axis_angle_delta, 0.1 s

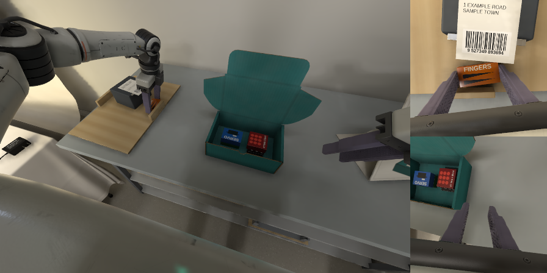R 429 -226 161, 31 30 -90, 2 -95 -31, 39. L 588 400 29, -1 21 -98, 100 6 0, 78. Base. Head 17 52. Camera 142 22 484, 59 18 -79, 29 -96 0

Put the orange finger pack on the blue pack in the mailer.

left position: 0.0 0.0 1.4; rotation: -0.13 -0.80 0.58 0.2; gripper: 7.0
base: 0.0 0.0 0.0
head: -0.1 0.0
